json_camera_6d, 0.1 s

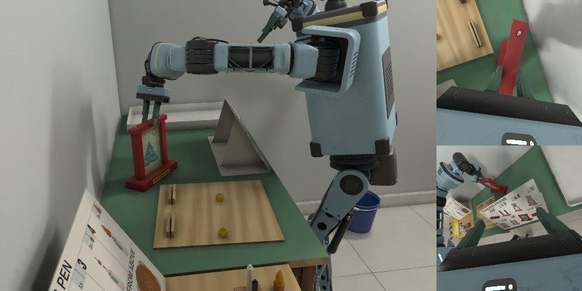R 188 -466 1629, -62 78 -9, -7 6 100, 110. L -243 -86 1361, -16 99 4, -90 -16 41, 29. Base. Camera 652, -1 -93 -38
{"right": {"position": [0.188, -0.466, 1.629], "rotation": [-0.779, -0.627, -0.015, -0.070, 0.062, 0.996], "gripper": 0.110}, "left": {"position": [-0.243, -0.086, 1.361], "rotation": [-0.410, -0.028, -0.912, -0.899, -0.159, 0.409], "gripper": 0.029}, "base": [0.000, 0.000, 0.000]}

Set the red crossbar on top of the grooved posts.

{"right": {"position": [0.188, -0.466, 1.629], "rotation": [-0.778, -0.627, -0.015, -0.070, 0.062, 0.996], "gripper": 0.110}, "left": {"position": [-0.243, -0.083, 1.362], "rotation": [-0.410, -0.028, -0.912, -0.898, -0.159, 0.409], "gripper": 0.000}, "base": [0.000, 0.000, 0.000]}
